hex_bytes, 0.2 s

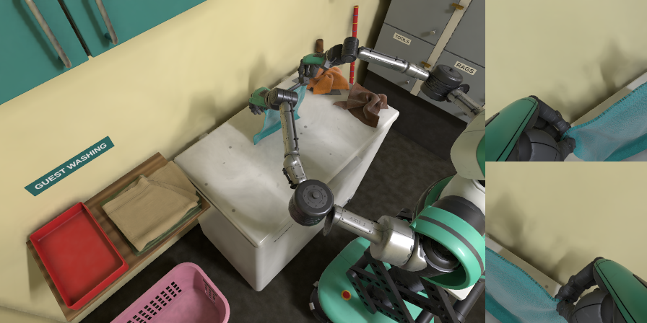R 204 822 934, -19 98 -1, -71 -13 69, 0, tips 17 47 122, 24 55 127, 8 53 126, -12 47 122, -28 49 110. L 49 826 794, 3 98 19, 61 14 -78, 0, tips 18 -49 121, 21 -59 126, 4 -49 123, -12 -48 122, -28 -50 109. Base. Camera 1906, -3 83 56, 100 4 0

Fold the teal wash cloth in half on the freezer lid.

7FC74487D8317FD80AFFF8008008008008008008008008008008008008008008008008B38737D2808812FFF800800800800800800800800800800800800800800800800800800
